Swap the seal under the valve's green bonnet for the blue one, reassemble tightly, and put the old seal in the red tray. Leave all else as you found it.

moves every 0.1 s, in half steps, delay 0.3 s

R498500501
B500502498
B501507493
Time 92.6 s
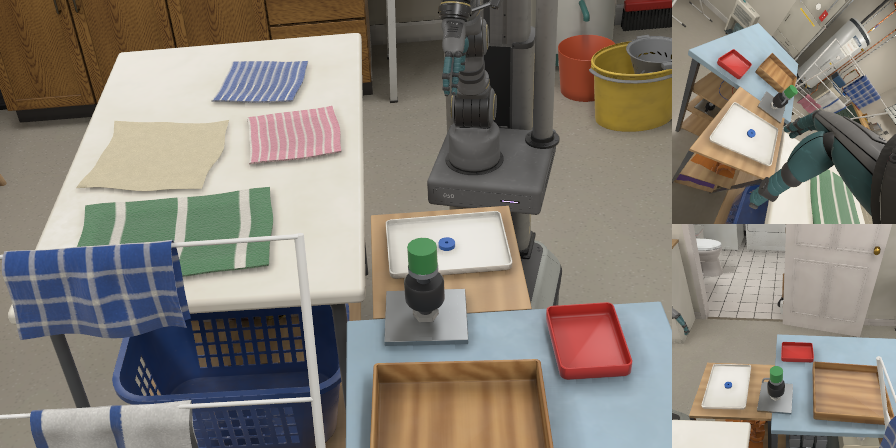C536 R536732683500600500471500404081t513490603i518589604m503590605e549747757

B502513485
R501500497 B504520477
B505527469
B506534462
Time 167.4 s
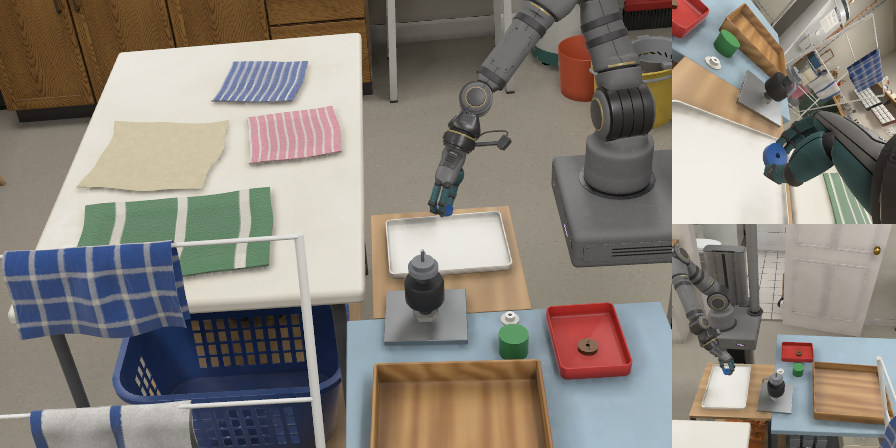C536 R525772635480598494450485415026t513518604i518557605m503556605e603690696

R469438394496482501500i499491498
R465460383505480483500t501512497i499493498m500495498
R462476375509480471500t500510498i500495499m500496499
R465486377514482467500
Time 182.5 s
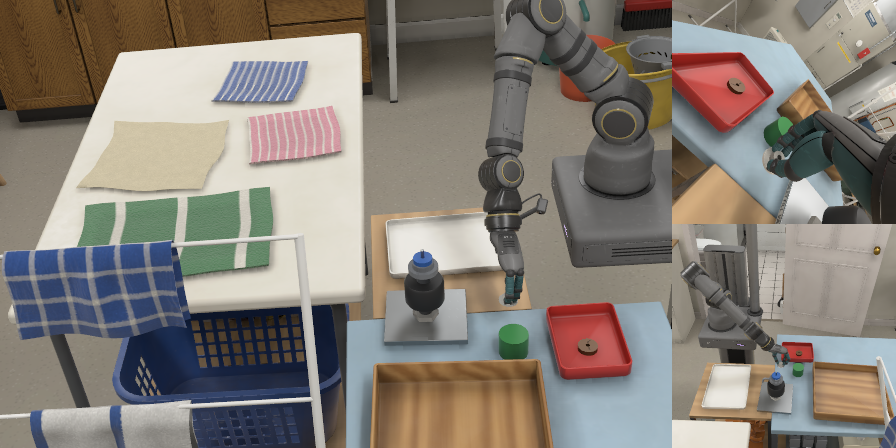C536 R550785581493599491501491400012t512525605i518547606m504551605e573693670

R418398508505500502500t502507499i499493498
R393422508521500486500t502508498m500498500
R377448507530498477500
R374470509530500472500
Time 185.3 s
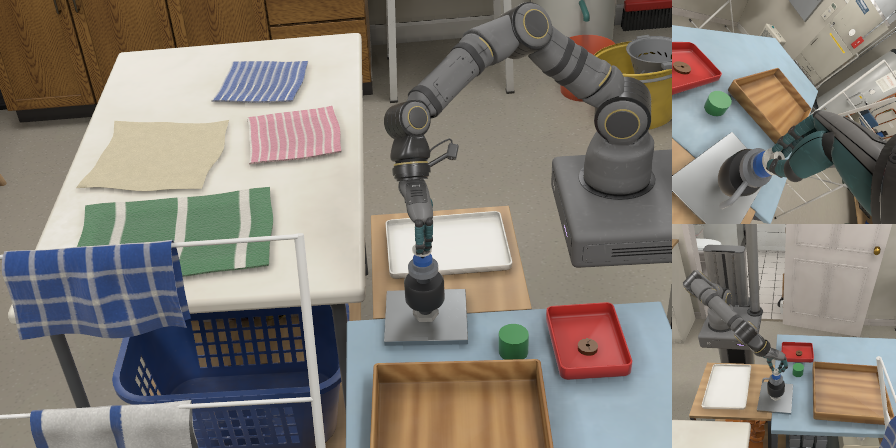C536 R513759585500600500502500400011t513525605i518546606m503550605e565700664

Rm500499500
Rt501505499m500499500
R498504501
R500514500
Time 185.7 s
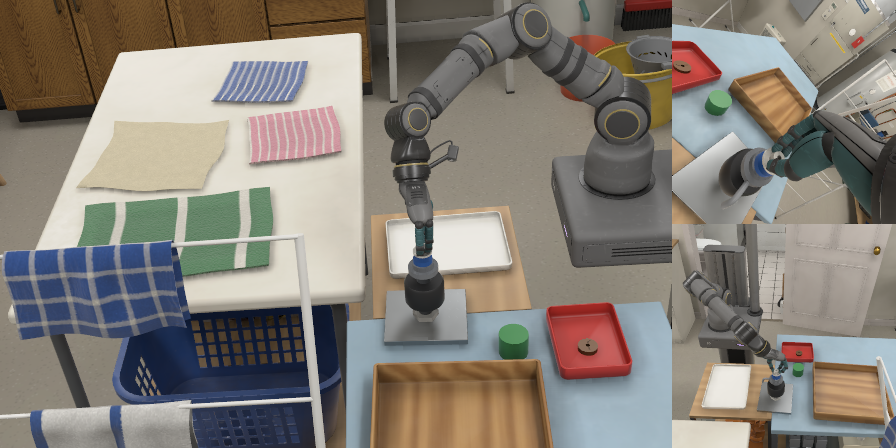C536 R513759585500600500502500400011t513525605i518546606m503551605e565700665

R501520502
R501520502
Rt501503499i499498499
R499502503t500501500i500501500
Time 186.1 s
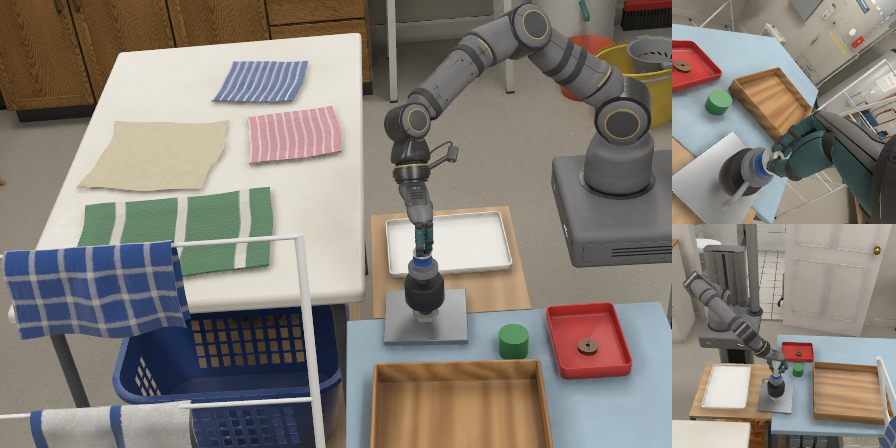C536 R513761585500600500502500400011t513525605i518546605m503551605e565701665

R499498503t500499500m500501500
Rt500498500i500502500m500502500
Rt500497500i500502500m500503500
Rt500497500i500503500m500504500
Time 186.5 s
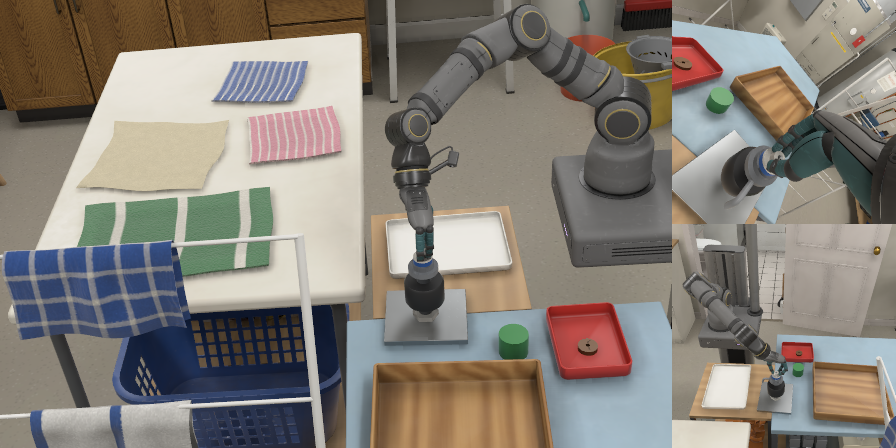C536 R513762585500600500502500400013t512524605i518547606m503551605e565701665

Rt500495500i500511500m500507500
Rt500497500m500505500
Rt501499500
hold
hold
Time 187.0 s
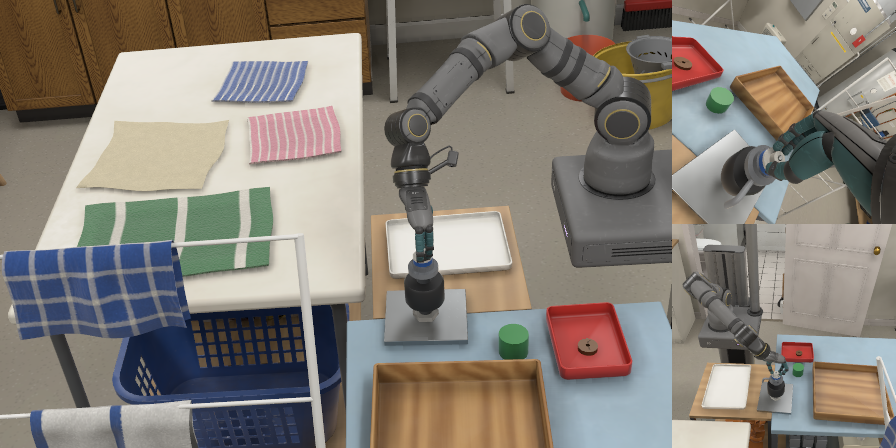C536 R513762585500600500502500400024t512520605i518554605m503557605e565701665

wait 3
R504474499t500496500i499504500m500505500
R513452493497498503500t500490500i499510500m500510500
R542450475488494515500t500485500i500515500m500515500
R572466458479490524500t500483500i500517500m500517500
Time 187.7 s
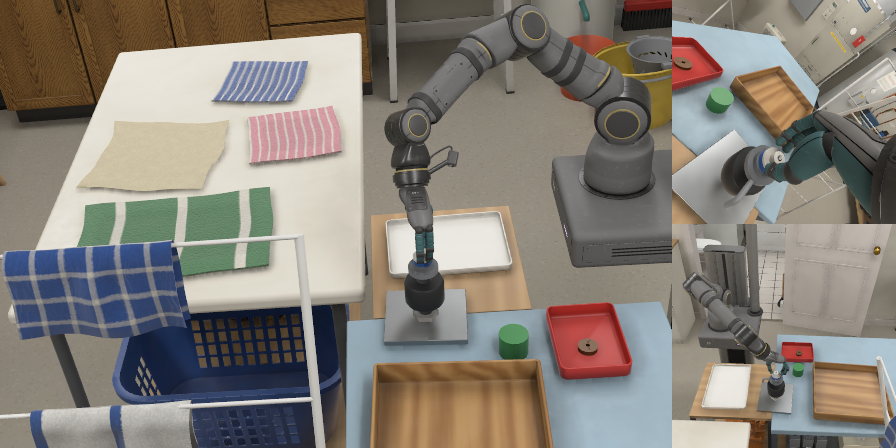C536 R513762585500600500502500400027t513519605i518559605m503559605e565701665

R594486448473488531500t500482500i500517500m500517500
R599498444468486530500
R603512442466486529500
R604524440468484524500
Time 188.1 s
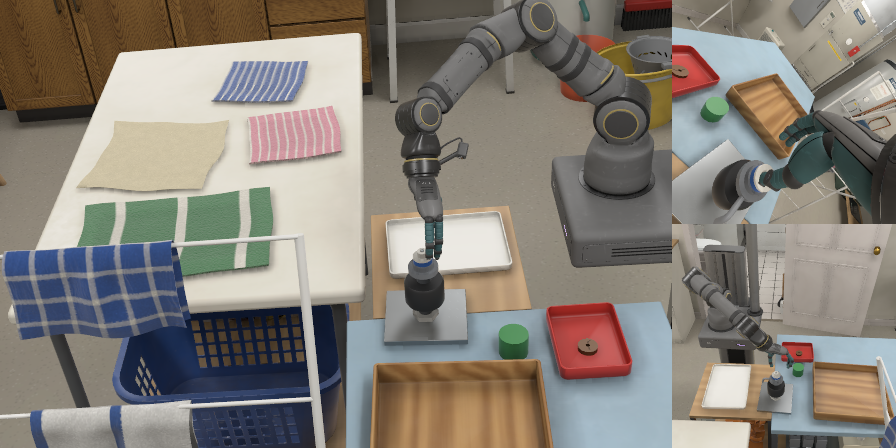C536 R520755580491599492506493400062t513503605i518577606m503577605e572694668

R596546441486484507500
R583568445507484491500
R562586455524484479500
R543596466534486475500
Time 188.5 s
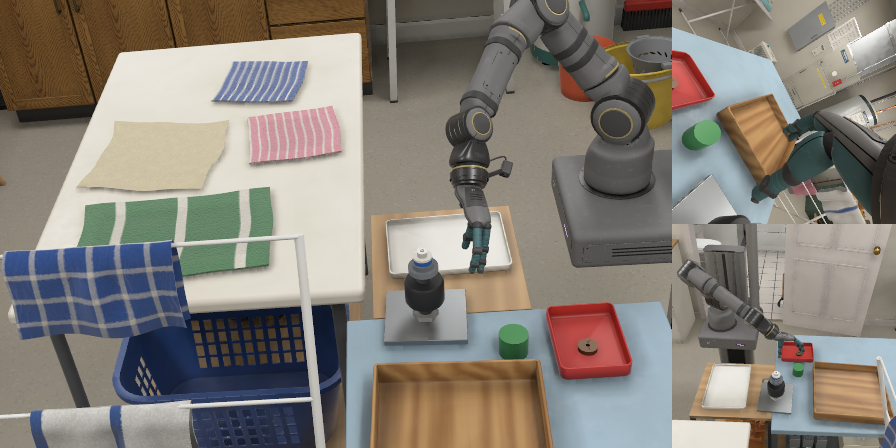C536 R536757569477594473516477404079t513493604i518585605m503585605e573694672

R524600479536486475500
R512598487534488477500
R504582494528490484500
R501564497519492489500
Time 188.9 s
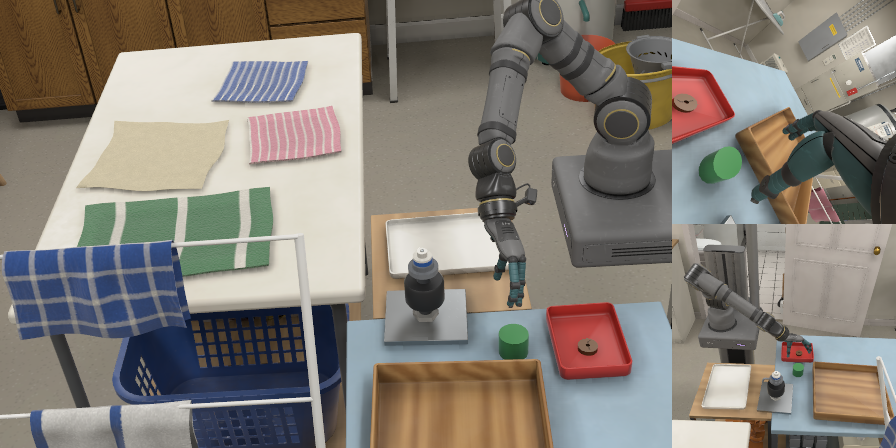C536 R547772562489598484523487404079t513493604i518585605m503585605e568697659

R500538500
hold
R499504503
hold
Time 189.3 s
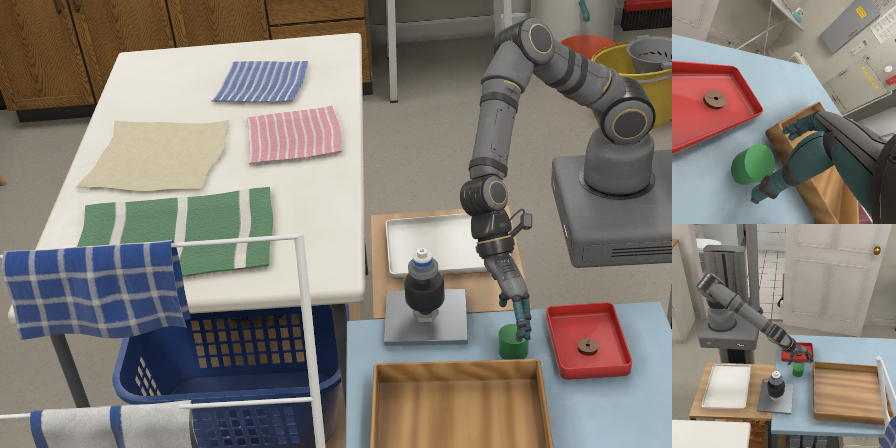C536 R548785561500600499528499404079t513493604i518585605m503585605e563703650

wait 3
R499516503t500505500i500497500m500495500
R499536504i500491500
R499550504t500505500i500491500m500495500
R499552503t500504500i500498499m500495500
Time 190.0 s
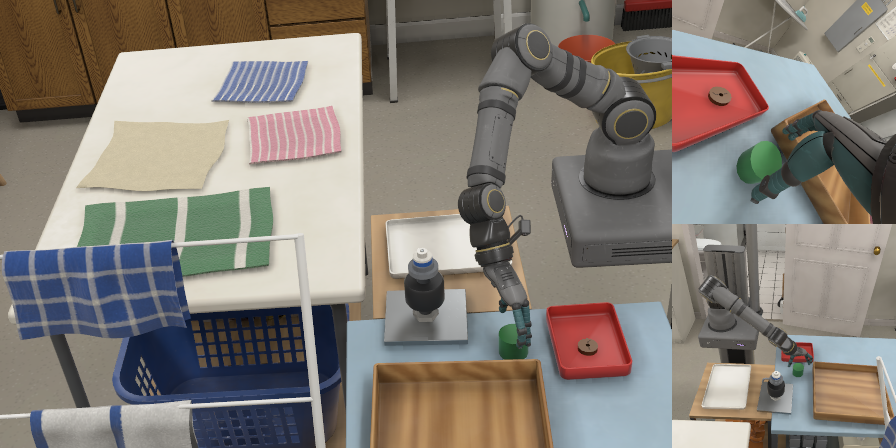C536 R548787561500600500528500404079t513494604i518585606m503585605e563704650

R499540503t500504500i500498500m500495500
R499528503t500501500i500501500m500499500
Rt500506500i500495500m500499500
Rt499500500i500501500
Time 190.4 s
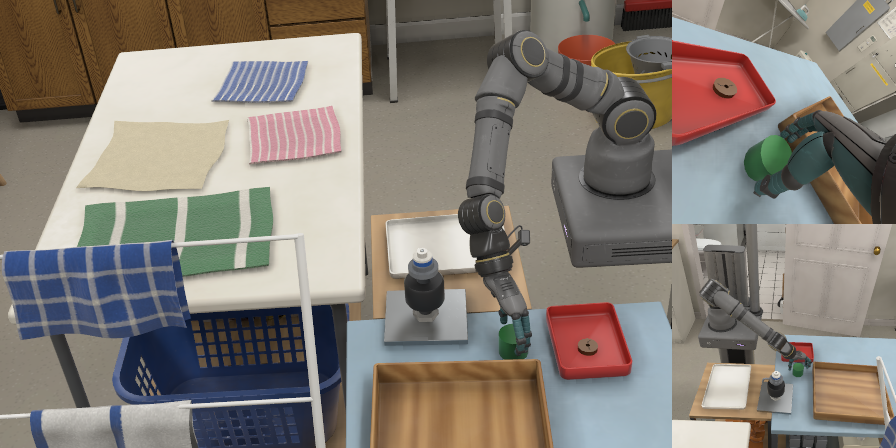C536 R548795561500600500528500404065t513500605i518577605m503578605e560708649

Rt500505500i500497500m500497500
Rt500501500m500498500
Rt500504500i500496500m500495500
Rt500504500i500496500m500495500
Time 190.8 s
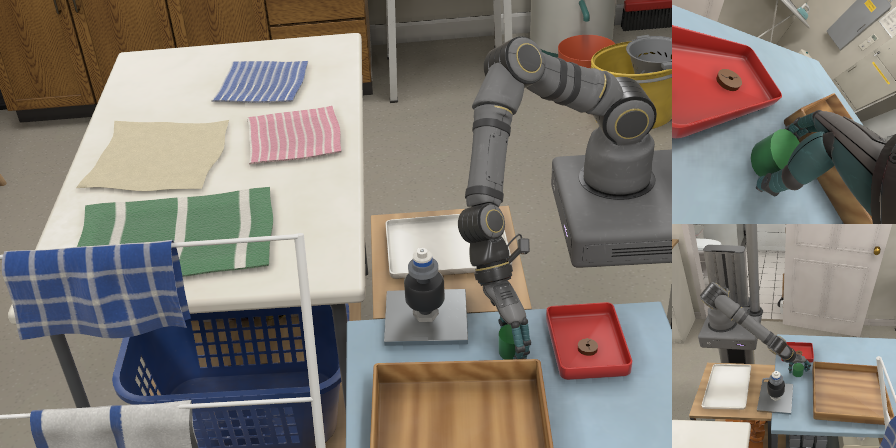C536 R548797561500600500528500404060t513503605i517575606m503576605e560709648

Ri500496500m500495500
Rt500504500i500496500m500495500
Rt500504500i500496500
Rt500502500i500499500m500499500
Rt500507500i500496500m500499500
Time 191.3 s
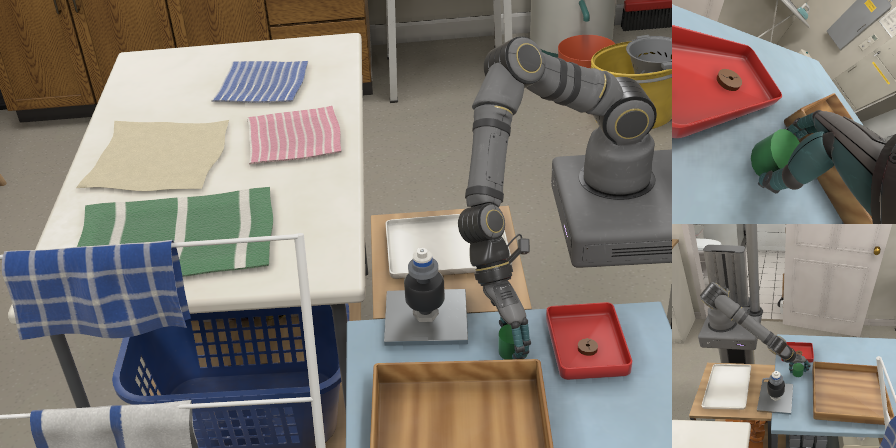C536 R548797561500600500528500404050t513508605i517570606m503570605e560709648

Rt501513499i500493499m500497499
Rt501513499i500492499
Rt501514498i500490499m500495499
Rm500494499
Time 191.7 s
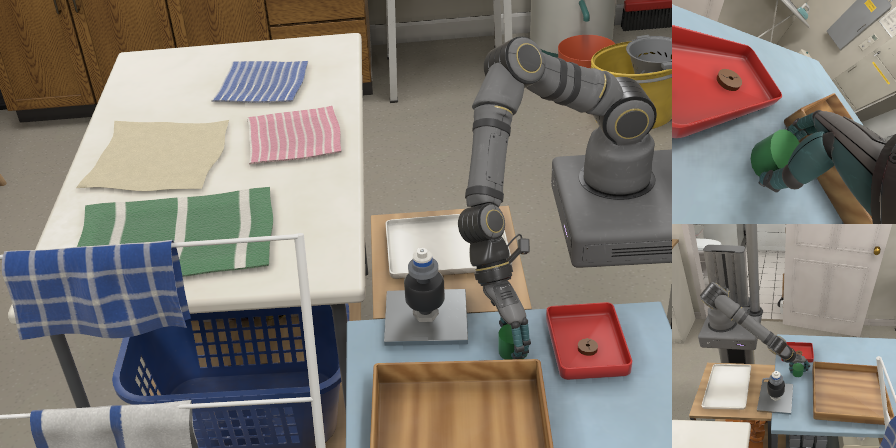C536 R548797561500600500528500404047t513509605i518569606m503568605e560709648

Ri500490499
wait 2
R501474502498498501500
R501446502495496504500
R501414504486490509500
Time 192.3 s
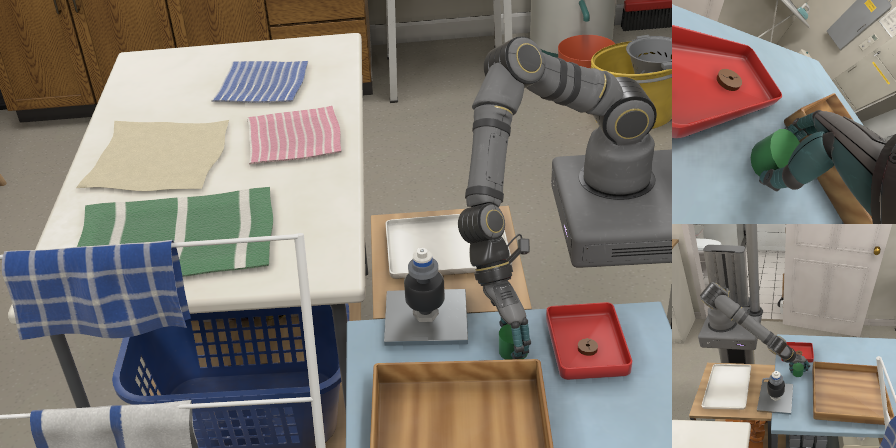C536 R548797561500600500528500404045t513510605i518568605m503567605e560709648

R500396506478484516500
R499386509471482521500
R494386513469480526500
R484388521470480528500
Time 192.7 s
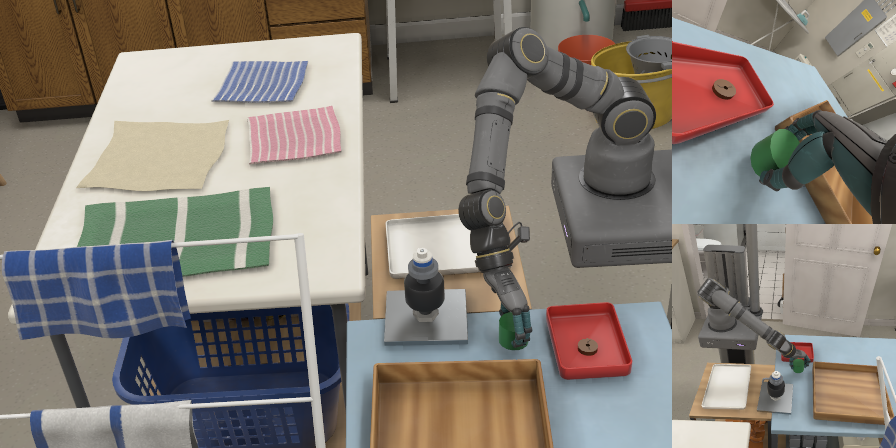C536 R548786561496600493533495406045t513510605i518568605m503567605e562704653

R471390527472480529500
R452396538485480522500
R434406547501480515500
R417426553518480502500
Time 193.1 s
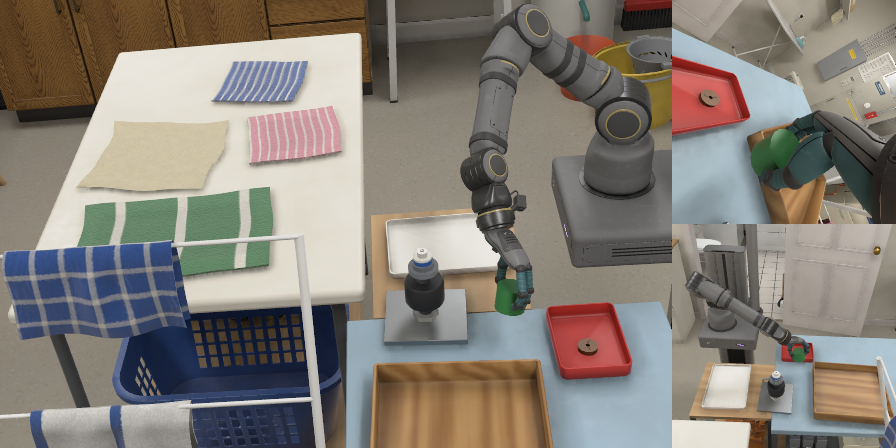C536 R545767563482595475545485412045t513510605i518568605m503567605e566699666

R407446556529480492500
R402468558534480484500
R402484558537482478500
R406496557532482476500
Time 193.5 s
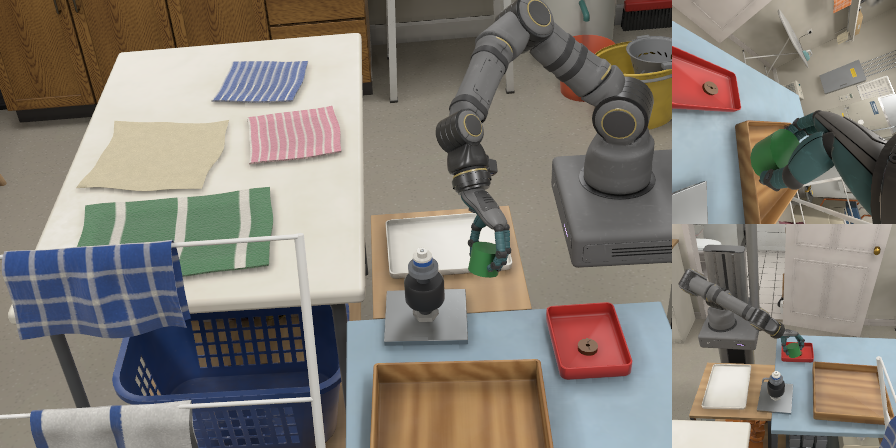C536 R533754571481596478556492417045t513510605i518568605m503567605e566700668

R413502554528484477500
R429506546519486483500
R449506535513490489500
R471506521508494493500
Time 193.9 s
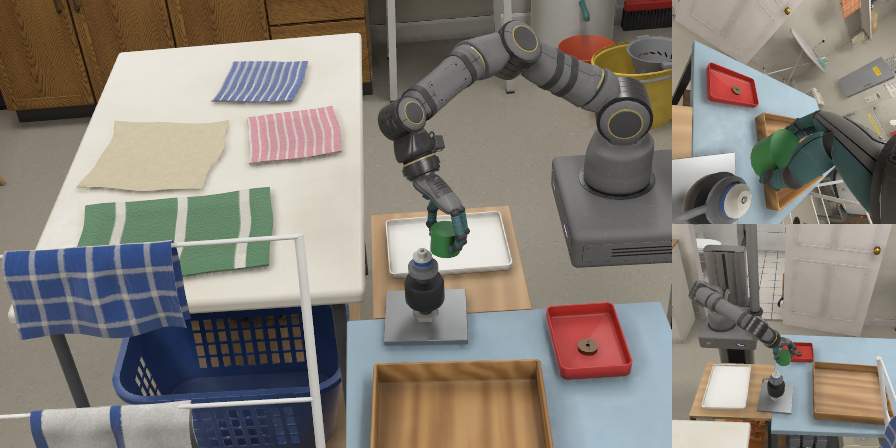C536 R518751581495600494564499423045t513510605i518568605m503567605e558710656

hold
hold
hold
hold
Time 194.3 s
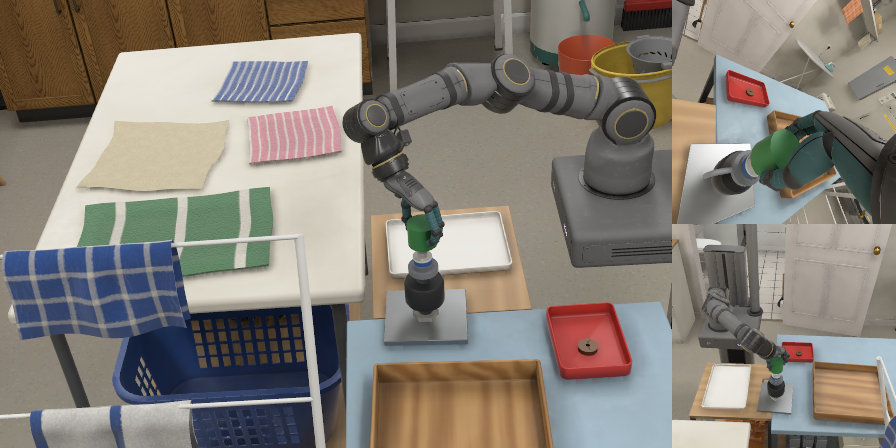C536 R511752585501600499567499426045t513510605i518568605m503567605e555718646

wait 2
R501510502501494502500
R501522502500490500500
R500532500500484500500
R500536500500484500500
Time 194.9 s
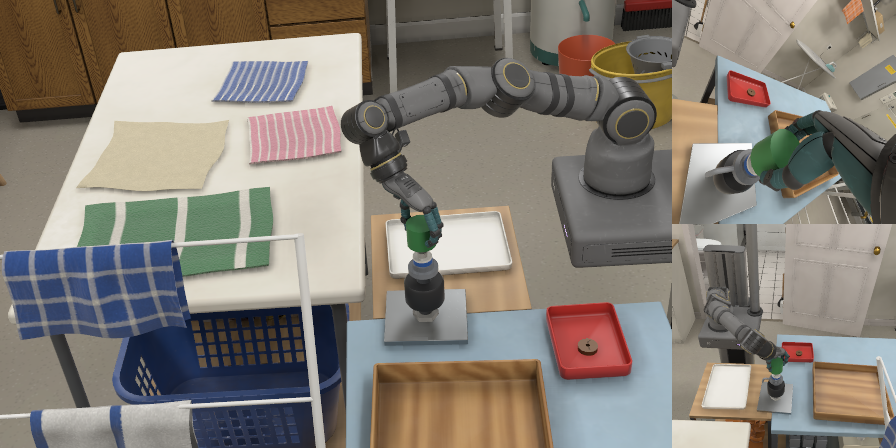C536 R511753585500600500568500427045t513510605i518568605m503567605e555718646

R500536500500482500500
R501534502500484500500
R501528502
R501522502500494500500
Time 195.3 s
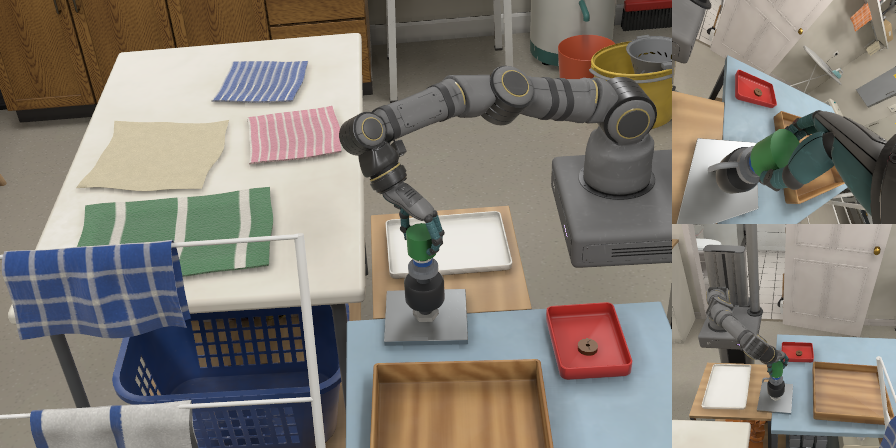C536 R511759585500600500574500433045t513510605i518568605m503567605e554722643

hold
R501506502
hold
hold
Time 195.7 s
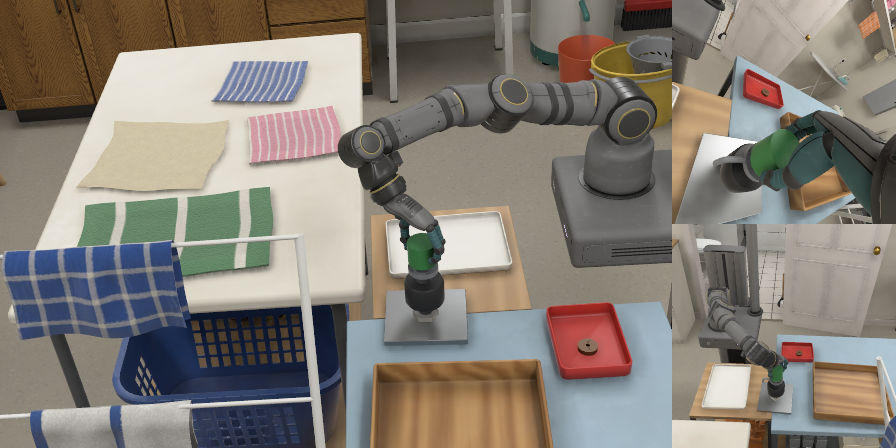C536 R511763585500600500577500437045t513510605i518568605m503567605e554725642

hold
R499502503500532500500t501527494i499482497m501492498
R499502503500566500500t503543485i499471492m501486496
R499502504500596500500t505549478i499466489m501483495
R499502504500616500500t505547480i499467490
R501502504500626500500t506544482i496469490m500483496
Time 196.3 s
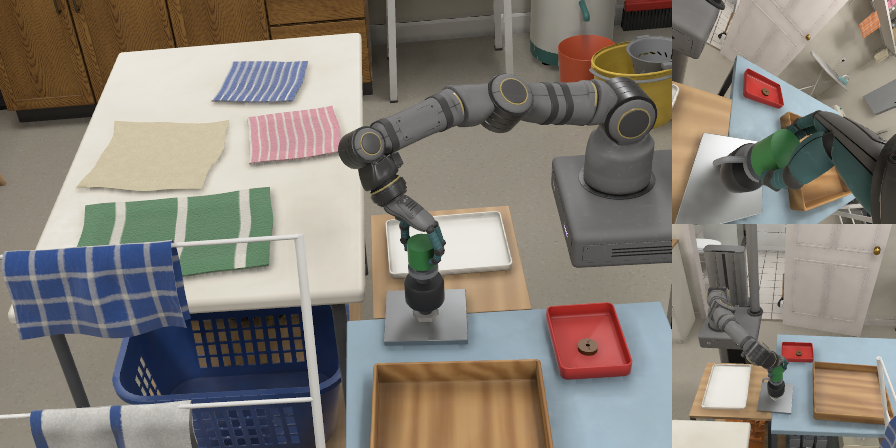C536 R511763585500600500572500431044t513510604i518568605m504566605e554720648

R502502506498632501500t507539486i493474492m499486497
R502504506498634501500t507532491i495479495m499489498
R499506504500634500500t506525495i498484497m500492499
R500506506500632500500t505517498i499489499m501495500
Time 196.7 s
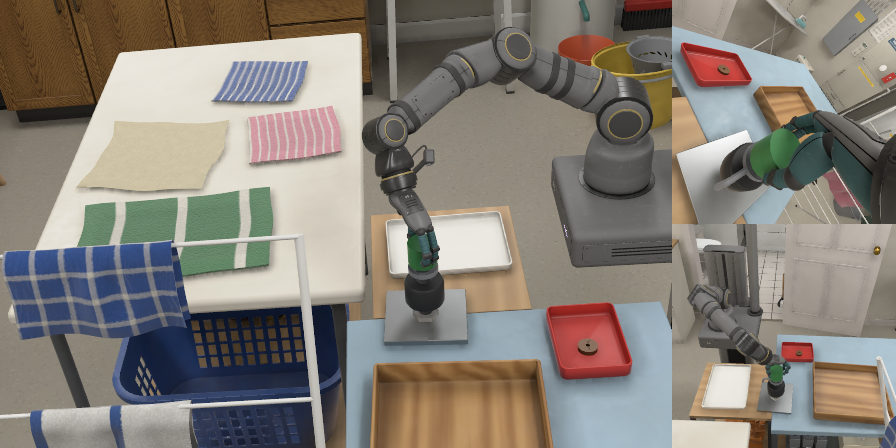C536 R511763585500600501516501401043t510511604i519567605m504566605e563703664

R502504506500626500500t504512499i499491499m501496500
R501504504498620501500t502509499i500493499
R503502503498618501500t501513498i499490499m501495499
R503502501498618501500t501523495i499483497m501491498
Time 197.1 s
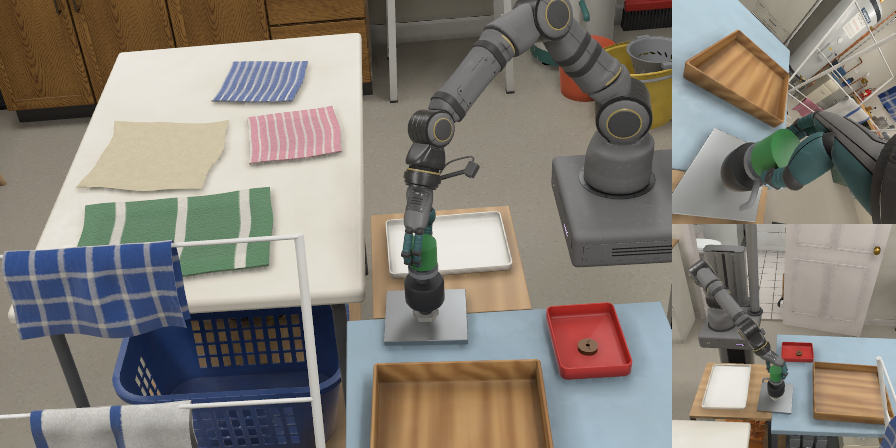C536 R511763586501600501443501418045t514510604i517568605m503566605e580688655

R501500502501622502500t503537489i499473494m501486496
R501502502503628501500t504546481i500466490m500482495
R500500500503632503500t504545482
R500502500503634503500t503543484i500469492m501485496
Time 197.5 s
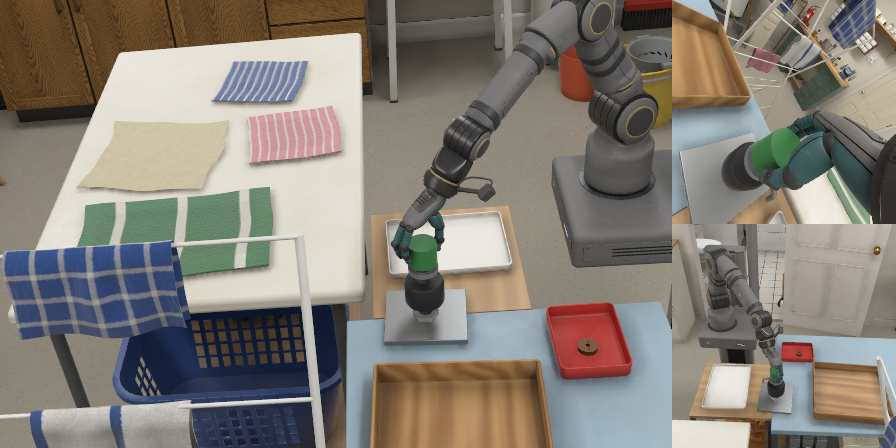C536 R512763586502600499404502472044t514511604i517569605m504567605e590685642

R500502500503634501500t503539487i498474493m501487497
R500502500503634501500t503532492i498480496m501490498
R500502500502632499500t504525495i498485497m500493498
R500502500504628499500t503518498i499490499m500495499
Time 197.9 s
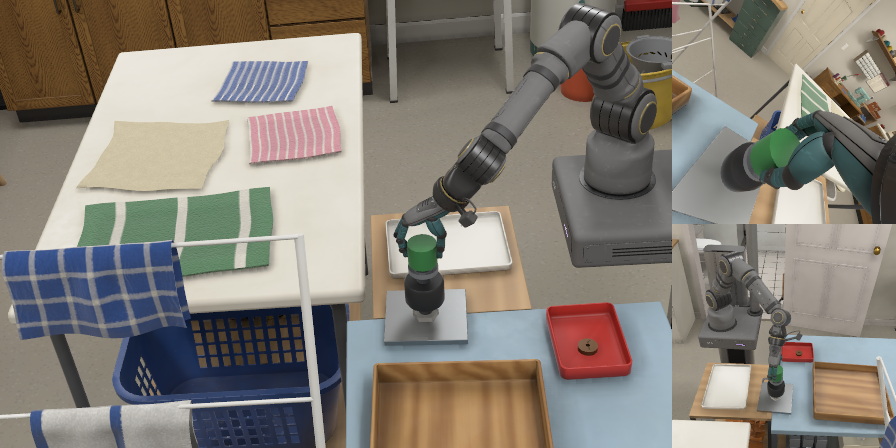C536 R512763586501600499411501545043t512510605i519566605m504565605e587693629

R500502500502600499500t502509500i499495500m500498500
R502502499502560499500t500501500i501500500m501500500
R503502501t501500500i500501500m500501500
Rt502500500i500502500m500501500
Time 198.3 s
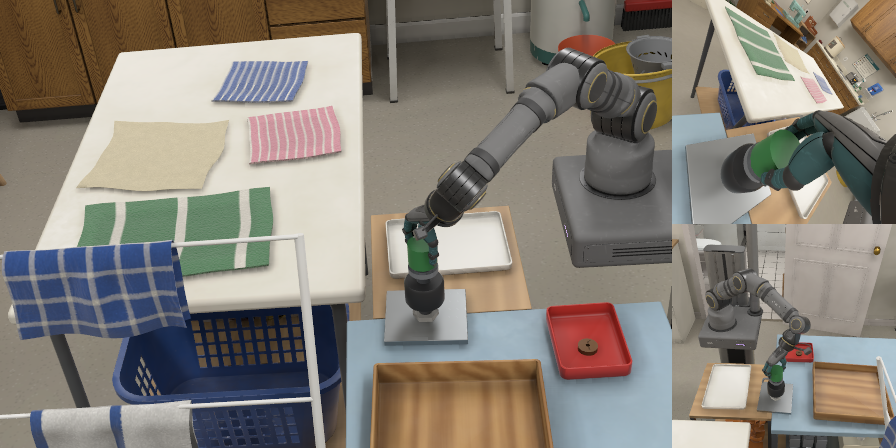C536 R512763586500600499466501594045t511509605i517567605m504565605e577710617

Rt502499500i500502500m500502500
Rt502498500i500503500m500503500
Rt502493499i500508500m500508500
hold
